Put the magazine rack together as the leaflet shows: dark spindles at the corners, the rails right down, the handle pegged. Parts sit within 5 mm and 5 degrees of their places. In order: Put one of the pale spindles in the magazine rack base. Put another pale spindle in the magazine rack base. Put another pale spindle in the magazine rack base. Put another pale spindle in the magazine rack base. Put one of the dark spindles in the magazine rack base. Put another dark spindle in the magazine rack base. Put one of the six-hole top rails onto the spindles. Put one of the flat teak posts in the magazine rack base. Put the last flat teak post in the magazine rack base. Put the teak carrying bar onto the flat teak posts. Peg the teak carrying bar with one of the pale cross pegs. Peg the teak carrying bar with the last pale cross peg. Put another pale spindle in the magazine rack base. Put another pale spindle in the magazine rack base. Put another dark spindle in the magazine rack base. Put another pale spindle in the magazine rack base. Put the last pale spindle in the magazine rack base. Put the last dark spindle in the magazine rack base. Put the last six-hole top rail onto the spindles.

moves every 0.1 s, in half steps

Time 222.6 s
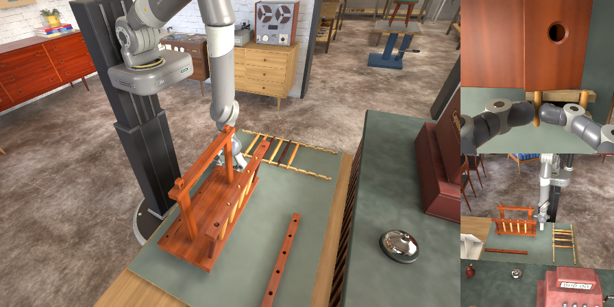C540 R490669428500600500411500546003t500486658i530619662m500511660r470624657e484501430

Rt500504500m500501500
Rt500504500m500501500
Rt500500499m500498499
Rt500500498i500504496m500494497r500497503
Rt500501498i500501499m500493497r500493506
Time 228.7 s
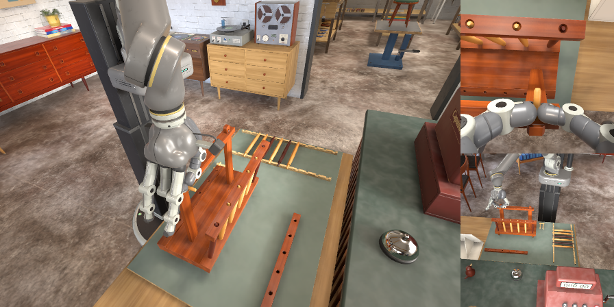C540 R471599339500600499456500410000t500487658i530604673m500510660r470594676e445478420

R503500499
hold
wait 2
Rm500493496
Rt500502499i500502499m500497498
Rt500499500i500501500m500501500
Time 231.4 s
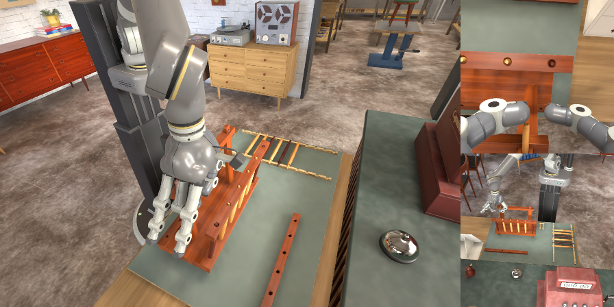C540 R479601331500600500456500410015t500480658i530622659m500518660r470622659e449486414

R489506496
R486502503
R484500507
R486500508
R489500506
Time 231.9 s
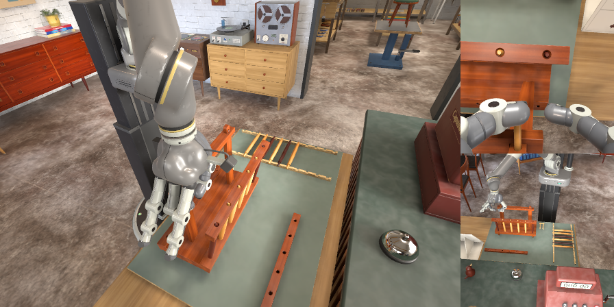C540 R476602332501600499456500410015t500480658i530622659m500518660r470622659e447485414

R487498506
R487498506
R490500505
R494500504
R497500501
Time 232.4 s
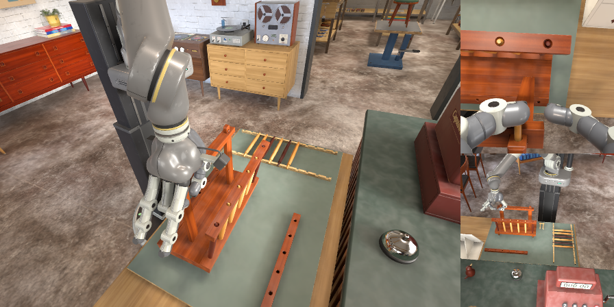C540 R473602333501600499456500410015t500480658i530622659m500518660r470622659e446483415

R501500498
R503500497
R507500498
R508500497
R508500497
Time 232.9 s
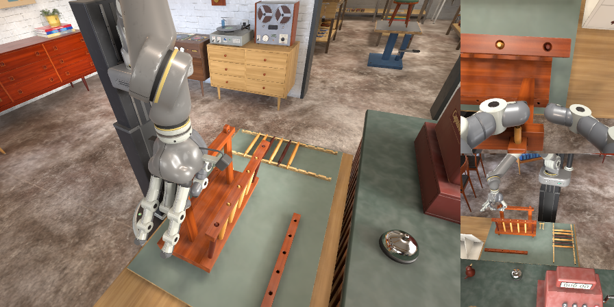C540 R474602332500600499456500410015t500480658i530622659m500518660r470622659e447484415

R510500495
hold
hold
hold
hold
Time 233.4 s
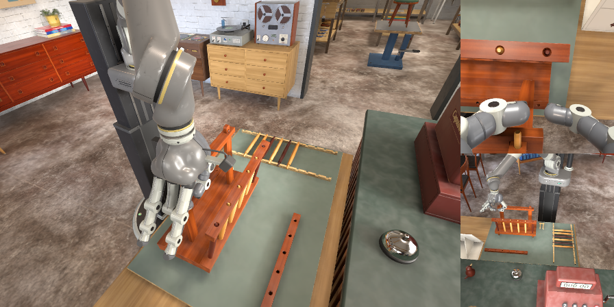C540 R475602332500600499456500410015t500480658i530622659m500518660r470622659e447485414

R502484501
R501468503
R496450509
R489442524501498503500
R478446551502492507500
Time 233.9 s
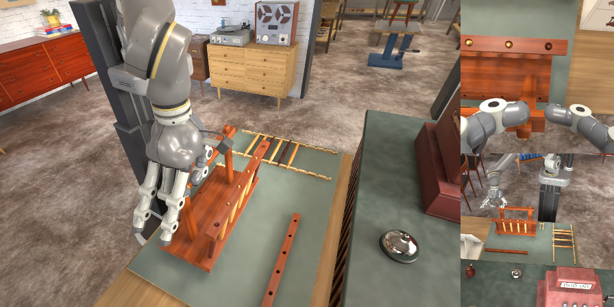C540 R474592334500600499457499410015t500480658i530622659m500518660r470622659e446479419

R467460579504486512500
R464474593505480519500
R466486598505476526500
R471496598504474527500
R472500599504472527500t500498500m500502500
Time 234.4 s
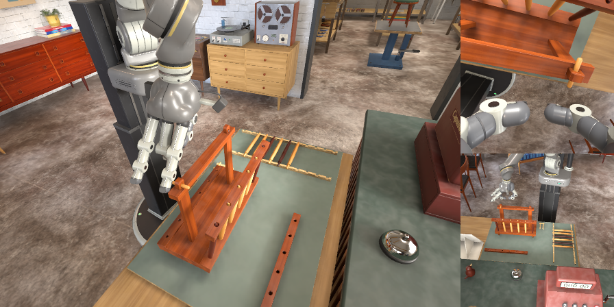C540 R465585359483598500476496403015t500480658i530622659m500518660r470622659e444466437

R474504599502472527500
R477508603502472527500
R482514607501472526500
R484518607499472525500
R488522609499470525500
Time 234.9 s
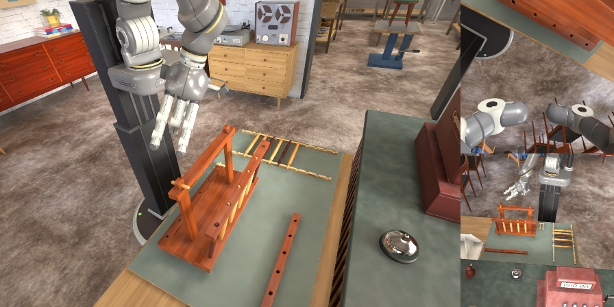C540 R459588388461592492504493400019t500478658i530622659m500520660r470622659e442459454

R490526608498470523500
R497530606496470520500
R502534606497470518500
R507540604497470514500
R513546599498468510500
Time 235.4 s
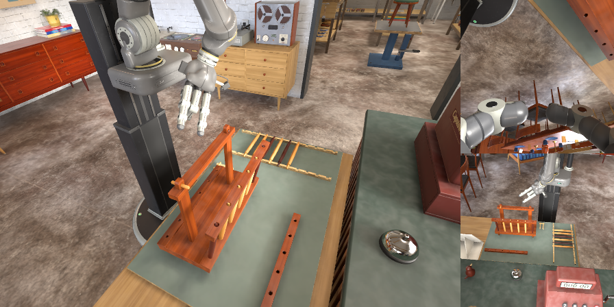C540 R458597417451583474535492407019t500478658i530622660m500520660r470622659e445458465

R519554593500468506500
R527562586501468503500
R535568571503466497500e557524509
R540572556508466490500e556526505
R539576537514468486500
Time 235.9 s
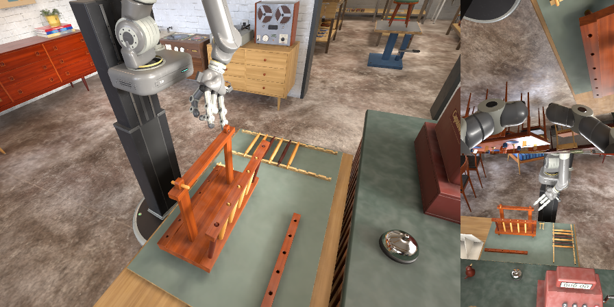C540 R467614439461583460563492423019t500478658i530622660m500520660r470622659e461464469

R538576519519470484500
R535572505522472481500
R530568495525476480500
R523566485527478480500
R519560479526480482500
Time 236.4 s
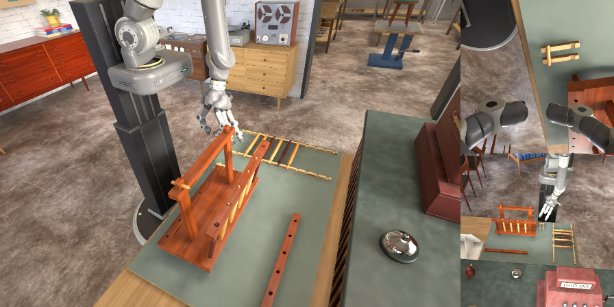C540 R476635441484594471580495441019t500478658i530622660m500520660r470622659e473472465

R511544483522486487500
R505528487517490489500e512516475
R503522486514492492500e499512452
R503522486513494494500e488512427
R506524485514494492500e480516408
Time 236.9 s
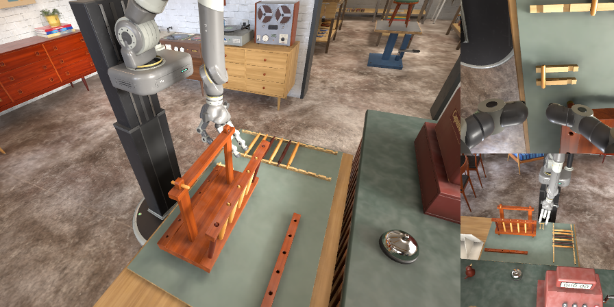C540 R477645438494599485586498449019t500478658i530622660m500520660r470622659e477478455

R506532485516492493500e476526396
R504540484516490493500e476536392
R504542484516492493500e471542397
R503540486513494494500
R499534491
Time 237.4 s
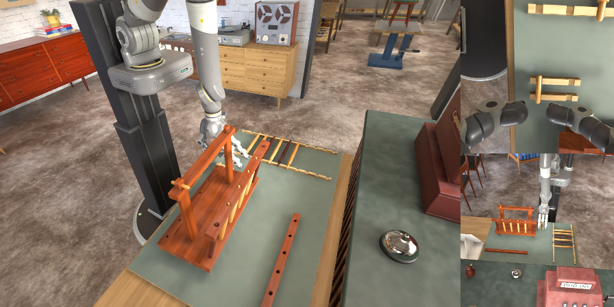C540 R479656434499600499589500455019t500478658i530622660m500520660r470622659e472488429

R500522496503498499500
hold
hold
R499512497
R499526497500502500500
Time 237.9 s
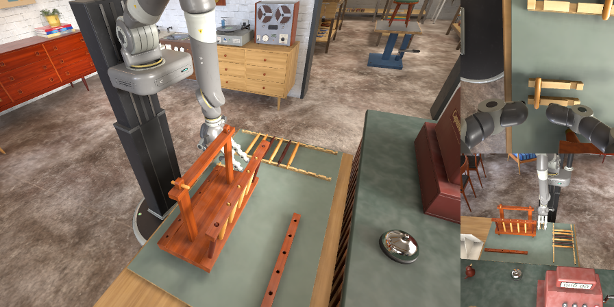C540 R479660434500600500590500456019t500478658i530622660m500520660r470622659e471493424

R501536498
R500540500
R498532499
R500520500
R500510500
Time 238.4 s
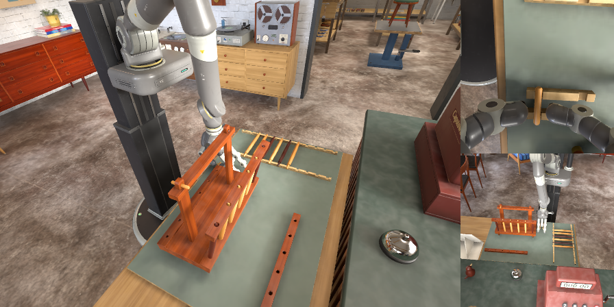C540 R478669433499600500590501456019t500478658i530622660m500520660r470622659e472503416

hold
hold
Rt500505500i500503497m500496500r500503498
Rt500506500m500495500
Rm500495500
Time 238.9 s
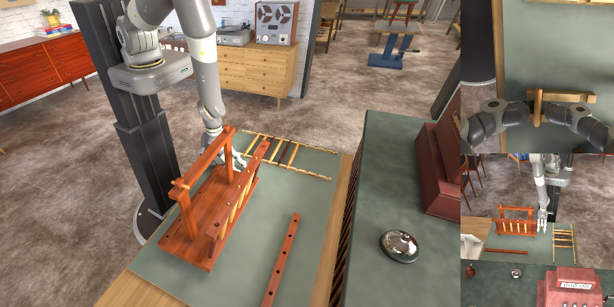C540 R478669433500600500590500455013t500481658i530621660m500517660r470623658e471503415

Rt500504500m500495500
Rt500503500m500495500
Rt500503500m500495500
Rt500504500m500495500
Rt500504500m500500499
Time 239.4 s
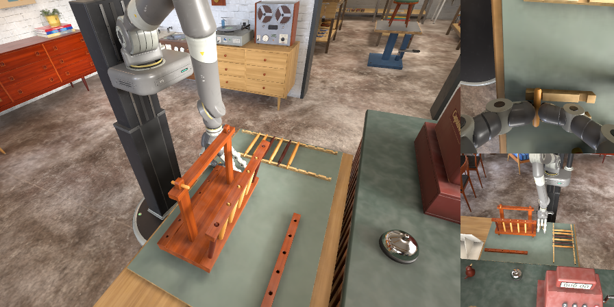C540 R479669433500600500590500455002t500486658i530621660m500511661r470625657e471503415

Rt500505499m500501499
Rt500501499i500503497m500496498r500499501
R500502500t500501498i500500499m500493497r500495505
Ri500498502r500493506
Ri500498502r500493506
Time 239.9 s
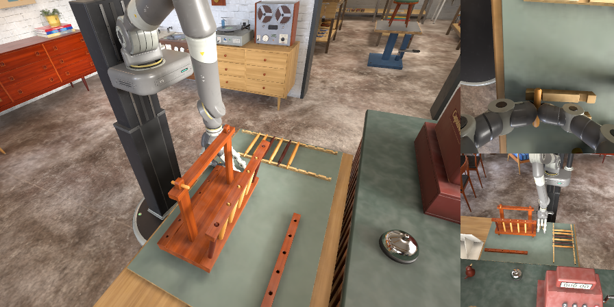C540 R479669433500600500590500455000t500487658i530618663m500510660r470621660e471503415

R500498500i500498501m500494497r500494505
R500486500t500503498i500497502m500493497r500492506
R499472502i500495504m500492497
R509460504496498499500t500504498i500492505m500492496r500495504e506456541
R521452508494494500500i500492505r500494504e518448565
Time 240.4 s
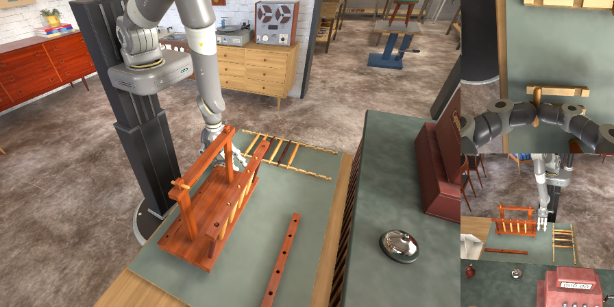C540 R479664434500600499590499456000t500487658i530612667m500509660r470611668e471497420

R542446519489486500500e528442588
R563440526483480500500i500493504e529444601
R571438532479474498500i500492504r500497502e519446600
R571436532477472498500e508448600
R568432529480470496500i500494503r500498501e495448595
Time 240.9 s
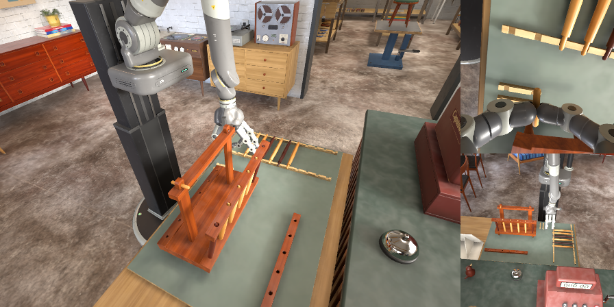C540 R496647440504599483597492476000t500487658i530600674m500509660r470605672e476481446

R565428527482468495500i500495502e480448580
R554426521485466494500
R541428511490466494500r500498501
R528430500493466495500
R516434493497466497500
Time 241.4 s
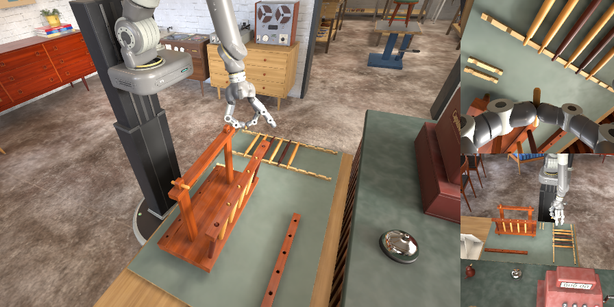C540 R509626444516595475599486509000t500487658i530595676m500509660r470603673e465467461

R501442486500468500500r500498501
R492450477500470500500
R487460473501472503500
R484468475503476503500r500498501
R482474474503480503500
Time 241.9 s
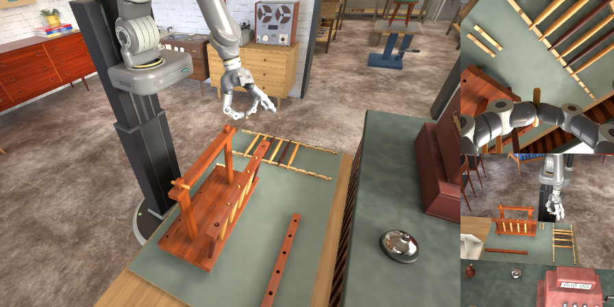C540 R508613439522596481592486536000t500487658i530595676m500509660r470601674e447459459

R480476473503480503500
R479478472502480505500e457492479
R477480470504480506500e460494482
R477482470504480506500e460496482
R474482466503478508500e462498483
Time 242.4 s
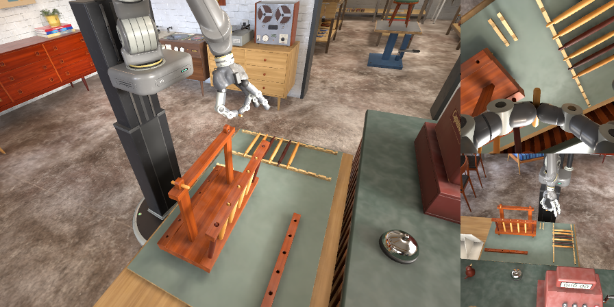C540 R502607431521597487584489553000t500487658i530595676m500509660r470600675e435457454

R470482462503476508500e465498484
R468482460503476508500e468498488
R464482454505472510500e470500484
R461480446504468512500e473502481
R459484441503468514500
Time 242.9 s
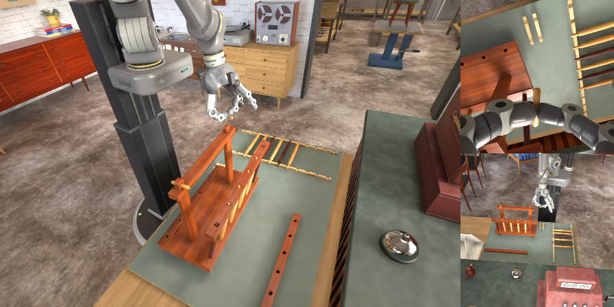C540 R492601419514599495569493572000t500487658i530595676m500509660r470600675e425457450

R460486442504468517500
R464488443502468516500
R469492441501470515500
R481494450499478513500
R496496462499486508500
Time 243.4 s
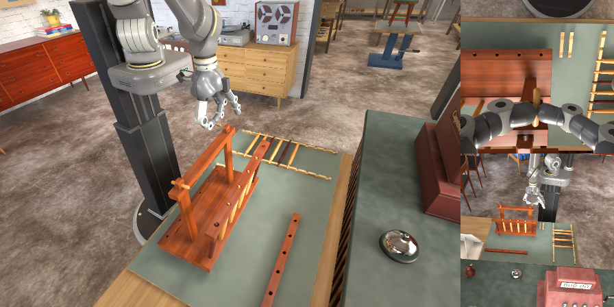C540 R483598404502600500547499588000t500487658i530595676m500509660r470600675e422460441

R502500479
R502500494499498502500
hold
hold
R505502498
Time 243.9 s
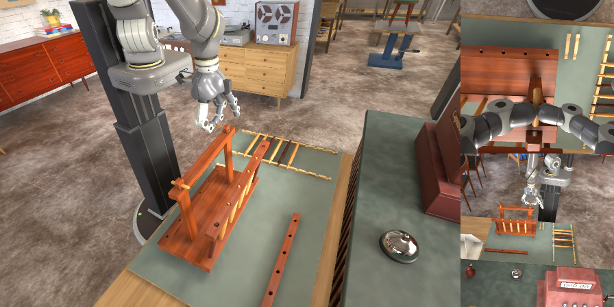C540 R483598401500600500544500590000t500487658i530595676m500509660r470600675e423461439

R508502495
R511502494
R513502494
R513502494499500502500
R511500494
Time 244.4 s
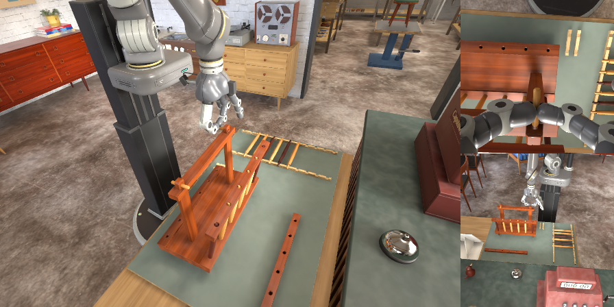C540 R486599400500600500544500590000t500487658i530595676m500509660r470600675e424462437

R511500494
R511500494
R510500495
R510500495
hold
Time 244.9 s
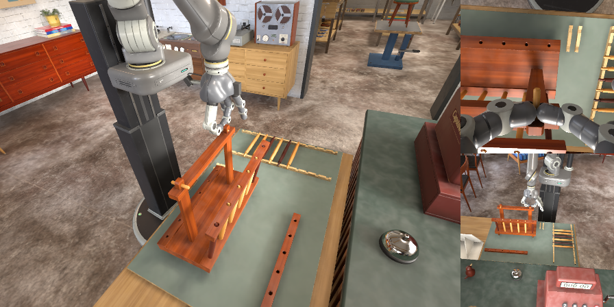C540 R489599398499600500544500590000t500487658i530595676m500509660r470600675e426463434

hold
hold
R497498503
R497500503
R497500503
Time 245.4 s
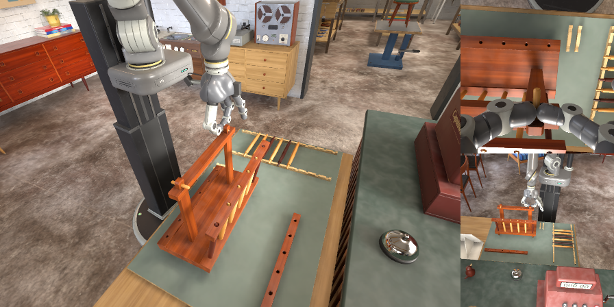C540 R489599398499600500544500590000t500487658i530595676m500509660r470600675e426463435

hold
R497500501
hold
hold
hold
R501500498
